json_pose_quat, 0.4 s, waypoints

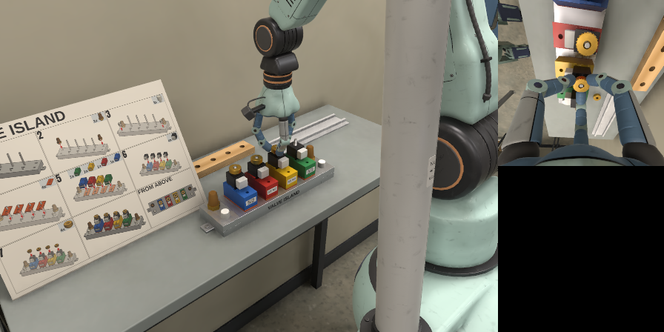R 358 2 118, 0 0 -100, 92 -40 0, 20, tips 0 -18 146, 15 9 147, -16 10 146. Base. Camera -241 555 586, 66 -52 -54, -63 -77 -3
{"arm": {"position": [0.358, 0.002, 0.118], "rotation": [0.001, -0.837, -0.547, -0.002], "gripper": 0.020, "thumb": [0.000, -0.018, 0.146], "index": [0.015, 0.009, 0.147], "middle": [-0.016, 0.010, 0.146]}, "base": [0.000, 0.000, 0.000]}

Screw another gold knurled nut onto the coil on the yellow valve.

{"arm": {"position": [0.357, 0.000, 0.116], "rotation": [0.002, -0.993, -0.115, 0.002], "gripper": 0.005, "thumb": [0.000, -0.011, 0.143], "index": [0.004, 0.005, 0.142], "middle": [-0.007, 0.003, 0.142]}}
